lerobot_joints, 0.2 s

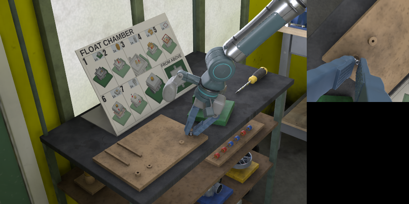R joints -29 20 114 -8 26 105, 529 256 30, 33 12 -94, 88 32 35, 8. Torso joints 53. Base. Camera 39 1119 745, 50 -69 -52, -83 -55 -7
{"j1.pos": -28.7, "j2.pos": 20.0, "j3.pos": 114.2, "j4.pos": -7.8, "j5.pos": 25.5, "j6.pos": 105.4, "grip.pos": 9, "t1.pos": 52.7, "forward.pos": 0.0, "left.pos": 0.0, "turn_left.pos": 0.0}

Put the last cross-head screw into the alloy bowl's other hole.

{"j1.pos": -28.7, "j2.pos": 19.9, "j3.pos": 114.2, "j4.pos": -7.7, "j5.pos": 25.5, "j6.pos": 105.3, "grip.pos": 9, "t1.pos": 52.7, "forward.pos": 0.0, "left.pos": -0.2, "turn_left.pos": 0.0}
